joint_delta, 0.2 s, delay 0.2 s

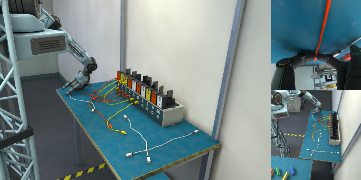R joints -50 101 -43 55 -74 -61 -21, 701 530 811, -12 52 -85, -99 2 15, 6, tips 0 -16 158, 30 113 167, 0 13 160, -30 113 166. Torso joints 841. Camera -370 -868 1493, 74 56 -37, 61 -79 4

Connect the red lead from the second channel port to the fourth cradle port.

R469424506643542501494494t500509495i500487508m500487493r500487508 T502
